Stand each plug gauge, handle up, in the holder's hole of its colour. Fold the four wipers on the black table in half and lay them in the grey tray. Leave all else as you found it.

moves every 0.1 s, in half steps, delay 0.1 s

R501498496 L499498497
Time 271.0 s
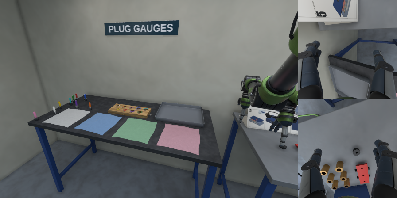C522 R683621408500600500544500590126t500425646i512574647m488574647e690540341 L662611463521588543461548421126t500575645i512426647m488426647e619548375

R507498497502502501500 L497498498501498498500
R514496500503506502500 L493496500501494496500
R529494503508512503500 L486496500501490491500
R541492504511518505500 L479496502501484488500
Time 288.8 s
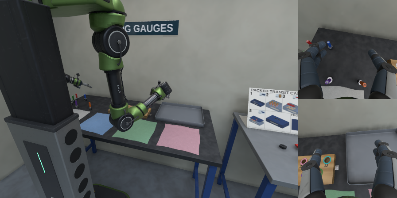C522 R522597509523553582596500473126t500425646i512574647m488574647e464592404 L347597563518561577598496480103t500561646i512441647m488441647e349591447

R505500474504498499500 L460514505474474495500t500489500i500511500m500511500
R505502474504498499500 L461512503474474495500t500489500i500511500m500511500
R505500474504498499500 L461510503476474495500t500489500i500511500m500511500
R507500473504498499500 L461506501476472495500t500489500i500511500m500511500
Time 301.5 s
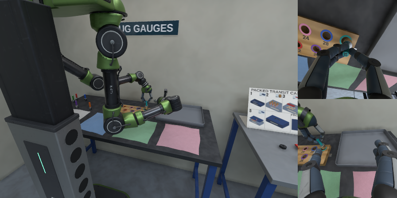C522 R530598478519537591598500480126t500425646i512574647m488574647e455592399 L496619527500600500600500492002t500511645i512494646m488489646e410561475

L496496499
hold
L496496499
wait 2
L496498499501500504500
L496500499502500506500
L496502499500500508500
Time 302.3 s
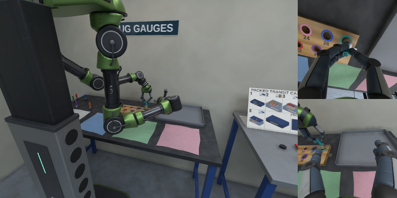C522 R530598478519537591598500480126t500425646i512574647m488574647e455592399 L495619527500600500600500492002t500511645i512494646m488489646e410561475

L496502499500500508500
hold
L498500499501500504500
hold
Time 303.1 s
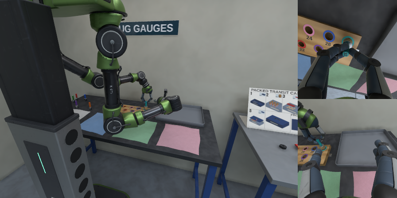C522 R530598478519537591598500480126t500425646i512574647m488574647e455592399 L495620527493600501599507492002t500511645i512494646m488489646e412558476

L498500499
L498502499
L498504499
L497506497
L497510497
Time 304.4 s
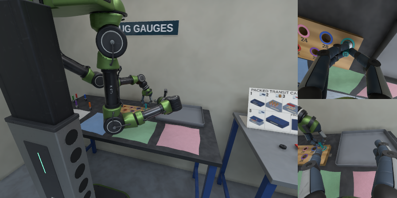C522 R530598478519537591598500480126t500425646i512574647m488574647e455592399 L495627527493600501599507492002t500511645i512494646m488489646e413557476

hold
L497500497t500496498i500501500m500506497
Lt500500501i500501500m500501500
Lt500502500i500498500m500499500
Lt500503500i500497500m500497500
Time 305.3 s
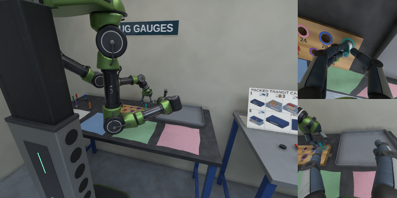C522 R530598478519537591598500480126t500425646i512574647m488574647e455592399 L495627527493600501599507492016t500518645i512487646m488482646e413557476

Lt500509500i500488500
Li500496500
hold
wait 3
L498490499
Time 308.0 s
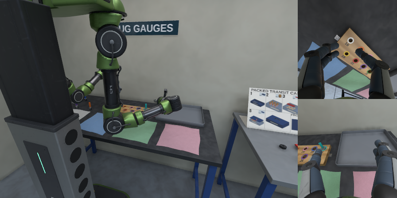C522 R530598478519537591598500480126t500425646i512574647m488574647e455592399 L420610548500600500593500537040t500529645i512471646m488472646e371584468

L378500531500474500500
L378500531500474500500
L376498532501474502500
L376498532501474502500
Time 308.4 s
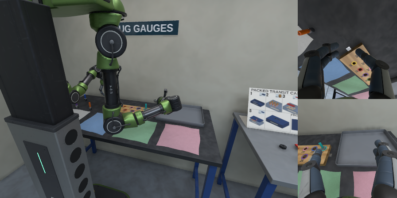C522 R530598478519537591598500480126t500425646i512574647m488574647e455592399 L398610554501600500586500552040t500529645i512471646m488472646e364585467

L376498532501474502500
L378498531501474502500
L378498531501474502500
L376498532501472502500
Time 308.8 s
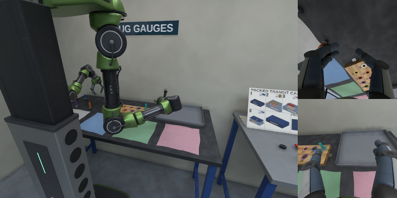C522 R530598478519537591598500480126t500425646i512574647m488574647e455592399 L376610560500600500576500565040t500529645i512471646m488472646e358585468

L376500532500472500500
L376500532500474500500
L378500531500476500500
L378498533501476502500
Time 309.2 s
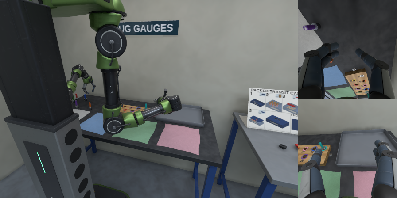C522 R529598478519537591598500480126t500425646i512574647m488574647e455592399 L354610566501600499564500577040t500529645i512471646m488472646e351584472

L378498531501476502500
L378496531502476501500
L378498531502478501500
L378498531501478502500
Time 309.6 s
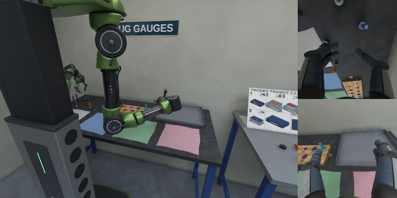C522 R529598478519537591598500480126t500425646i512574647m488574647e455592399 L332610572501600500552500585040t500529645i512471646m488472646e344580477

L378498531501478502500
L386506529501478502500
L401524525501482502500
L430542516500486500500
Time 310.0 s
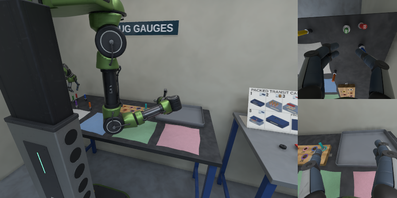C522 R529598478519537591598500480126t500425646i512574647m488574647e455592399 L311611578500600499540500592040t500529645i512471646m488472646e335575483

L461558509
L484562503
L498560499
L501550498502500501500
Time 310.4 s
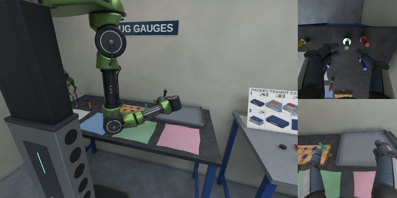C522 R529598479519537591598500480126t500425646i512574647m488574647e455592399 L303621580501600499536501593040t500529645i512471646m488472646e331572485

L501538498
L501522498
L501510498
hold
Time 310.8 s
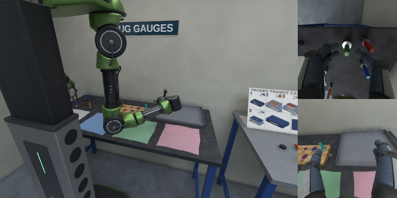C522 R529598478519537591598500480126t500425646i512574647m488574647e455592399 L303628580500600500536500593040t500529645i512471646m488472646e331573484

hold
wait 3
L503498497
hold
hold
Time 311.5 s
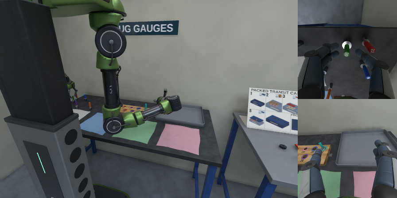C522 R529598478519537591598500480126t500425646i512574647m488574647e455592399 L304628580500600500536500593040t500529645i512471646m488472646e331573484

hold
L502496499t500497500i500503500m500504500
Lt500496500i500504500m500505500
L502498499
Lt500496500i500504500m500505500
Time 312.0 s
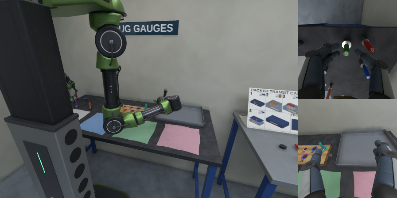C522 R529598478519537591598500480126t500425646i512574647m488574647e455592399 L304628580500600500536500593035t500526645i512474646m488475646e331573484

L501498498t500496500i500504500m500505500
Lm500505500
Lt500496500i500504500m500505500
Lt500496500i500504500m500505500
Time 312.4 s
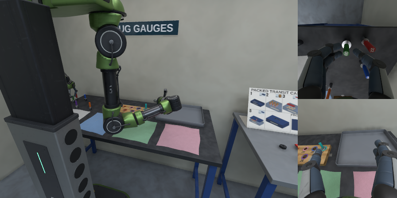C522 R529598478519537591598500480126t500425646i512574647m488574647e455592399 L304628580500600500536500593026t500522645i512478646m488481646e332573484

Lm500505500
Lt500496500i500504500m500505500
Lt500496500i500504500m500505500
Lm500505500
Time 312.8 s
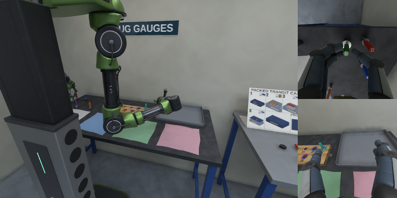C522 R529598478519537591598500480126t500425646i512574647m488574647e455592399 L304628580500600500536500593017t500518645i512482646m488486647e332573484

Lt500496500i500504500m500505500
Lt500496501i500504501m500505500
Lm500505500
Li500504500m500500499
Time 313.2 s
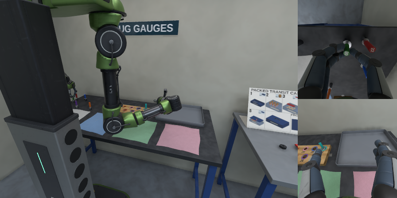C522 R529598478519537591598500480126t500425646i512574647m488574647e455592399 L304628580500600500536500593009t500514646i512486647m488490647e332573484

Lt500501500i500506500
Lm500500499
Lt500496498i500502499m500504499
Lt500491497i500502498m500506499
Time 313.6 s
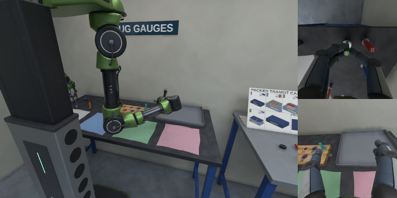C522 R529598478519537591598500480126t500425646i512574647m488574647e455592399 L304628580500600500536500593008t500515646i512490647m488490646e332573484

Lt500489496i500503498m500507498
L501496498i500504498
L501486498t500492497i500506497
L501474498m500507497
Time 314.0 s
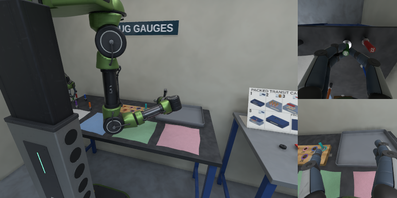C522 R529598479519537591598500480126t500425646i512574647m488574647e455592399 L304628580500600500536500593004t500511645i512489647m488491647e332573484

L499456498i500507497
L501444498
L499424498m500507497
L503412497t500491496i500508497m500508497
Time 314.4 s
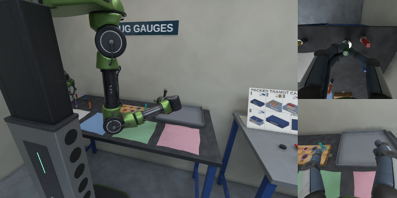C522 R529598479519537591598500480126t500425646i512574647m488574647e455592399 L304621580500600500536500593004t500511645i512489646m488492646e331573484

L516402491500502500500
L537406483500506500500
L569432472498512501500
L595462462498518501500i500509497
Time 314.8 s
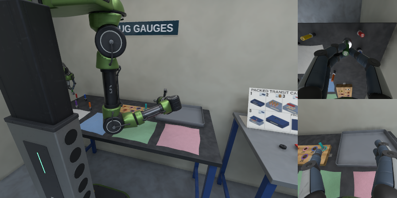C522 R529598479519537591598500480126t500425646i512574647m488574647e455592399 L308604579500600501538499593003t500511645i512489646m488492646e332572485

L612486457500520500500
L618494455500522500500
L618498453499522498500
L616498454499522498500
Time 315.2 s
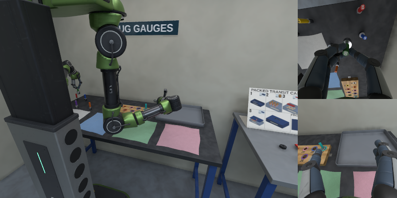C522 R529598479519537591598500480126t500425646i512574647m488574647e455592399 L327602572499600500549500587003t500511645i512489647m488492646e340578480

L616498454499522498500
L616498454500522500500
L616498454500524500500
L616498454498524499500
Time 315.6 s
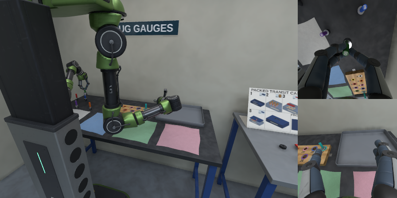C522 R529598478519537591598500480126t500425646i512574647m488574647e455592399 L348602564500600501561500580003t500511645i512489647m488492646e348583473

L616498454498526499500
L614496456499526498500
L614498454500528500500
L614496454500528500500
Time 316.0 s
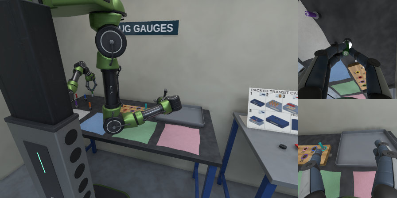C522 R529598478519537591598500480126t500425646i512574647m488574647e455592399 L369602556500600500573500569003t500511645i512489647m488492646e354585468

L616498454499528498500
L616498456499526498500
L616498454499526498500
L614498454499528498500
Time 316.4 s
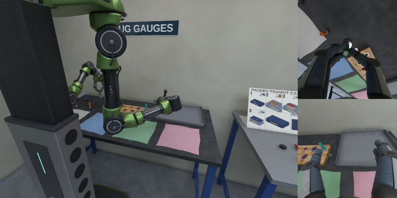C522 R530598478519537591598500480126t500425646i512574647m488574647e455592399 L390602548499600500583500555003t500511645i512489647m488492646e360587464

L614498454499528498500
L614498454499528498500
L614498454500528500500
L614498454500528500500
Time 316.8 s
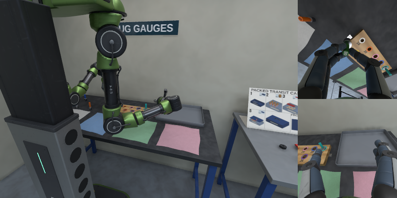C522 R530598478519537591598500480126t500425646i512574647m488574647e455592399 L410602540500600500592500540003t500511645i512489647m488492646e366587463

L614496456499528498500
L614496456499526498500
L614498454500526500500
L614498454500526500500t500492497i500509496m500508497
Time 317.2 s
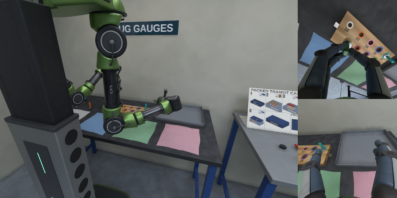C522 R530598478519537591598500480126t500425646i512574647m488574647e455592399 L431602533499600500597501524003t500511645i512489647m488492646e373585463

L614498454500524500500
L614496454501522502500
L614496454501522502500
L614496454501522502500
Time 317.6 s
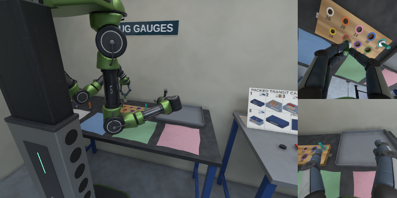C522 R530598478519537591598500480126t500425646i512574647m488574647e455592399 L452602525498600500600502510003t500511645i512489646m488493646e382582464

L614498454499522502500
L612500455499522502500
L599512461501520502500
L582526466500516500500
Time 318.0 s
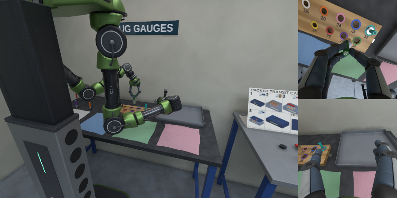C522 R530598478519537591598500480126t500425646i512574647m488574647e455592399 L473602517495600500600505496003t500511645i512489646m488493646e394577466

L552546477500510500500
L525558486
L507560496
L499552498
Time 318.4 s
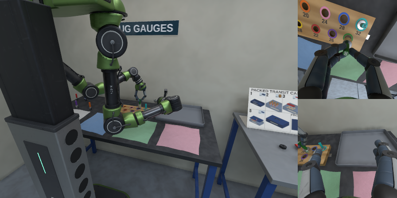C522 R530598478519537591598500480126t500425646i512574647m488574647e455592399 L482611514494600500599506490003t500511645i512489646m488493646e400573465

L498540499
L498530499
hold
L498504499
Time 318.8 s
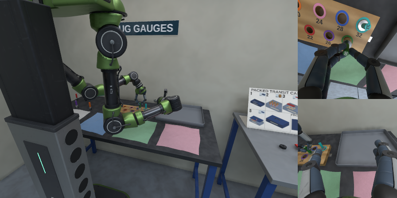C522 R530598478519537591598500480126t500425646i512574647m488574647e455592399 L482618514495600500599505490003t500511645i512489646m488493646e399575464

hold
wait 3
L496498499
hold
hold
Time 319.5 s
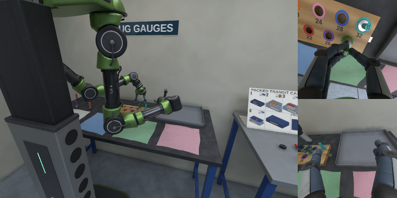C522 R530598478519537591598500480126t500425646i512574647m488574647e455592399 L482619514495600500599505490003t500511645i512489646m488493646e399575464

hold
L495500497
L494502495498502499500
L494504495
L497504497
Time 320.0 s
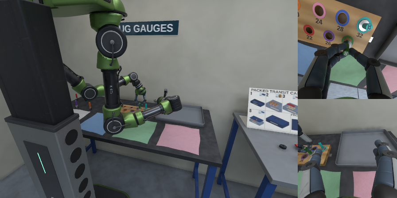C522 R530598478519537591598500480126t500425646i512574647m488574647e455592399 L482619514495600500599505490003t500511645i512489646m488493646e398575464

L498504499498500501500
L498504499
L498504499
L498506499
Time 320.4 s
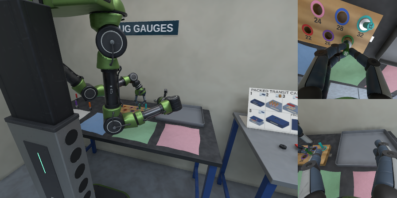C522 R530598478519537591598500480126t500425646i512574647m488574647e455592399 L482621513495600498599505489003t500511645i512489646m488493646e398575464

L498510499
L498514499
L498516499
L498516499
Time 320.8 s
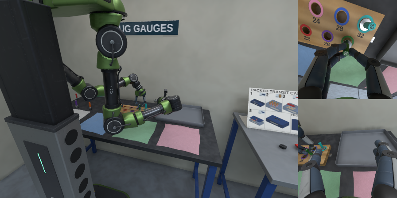C522 R530598478519537591598500480126t500425646i512574647m488574647e455592399 L482623513495600498599505489003t500511645i512489646m488493646e398575464

L498514499
L498512499i500510495m500508496
L498508499
L498504499
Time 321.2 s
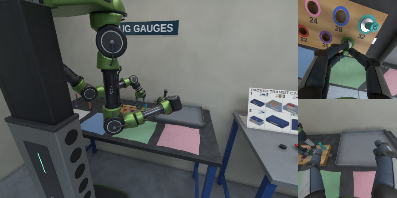C522 R530598478519537591598500480126t500425646i512574647m488574647e455592399 L482626513495600498599505489003t500511645i512490646m488493646e398575464

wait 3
L498498499t500496498i500505498m500504498
Lt500499500i500501500m500501500
Lt500501500i500498500m500498500
Lt500503500i500497500m500497500
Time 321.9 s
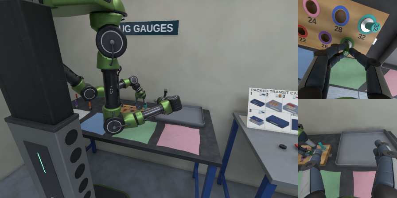C522 R530598478519537591598500480126t500425646i512574647m488574647e455592399 L482627513495600498599505489004t500512645i512489646m488493646e398575464

Lt500504500i500496500m500496500
Lt500508500i500492500m500489500
Lt500515500i500482500m500482500
Li500487500m500480500
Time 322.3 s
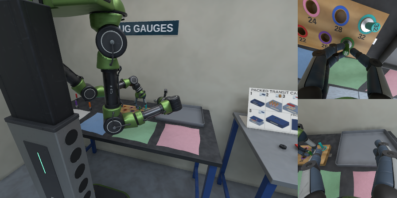C522 R530598478519537591598500480126t500425646i512574647m488574647e455592399 L482627513495600498599505489012t500516645i512485646m488488646e398575464

Lm500488500
Lm500495500
hold
hold
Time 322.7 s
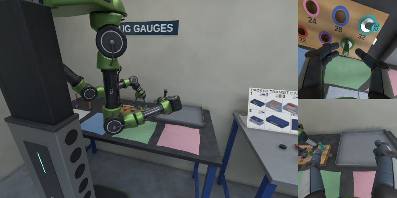C522 R530598478519537591598500480126t500425646i512574647m488574647e455592399 L482627513495600498599505489040t500529645i512472646m488471646e398575464

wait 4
L498492499
L498476499
L498454499
L496434499
L478426509502496499500
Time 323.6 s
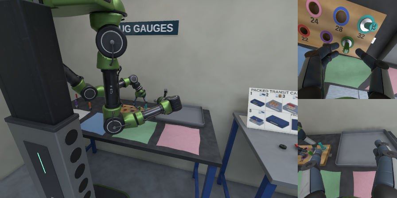C522 R530598478519537591598500480126t500425646i512574647m488574647e455592399 L482623513495600498599505489040t500529645i512472646m488471646e398575464

L448428523501490498500
L417446539501484498500
L396470549501480496500
L385488556501476498500
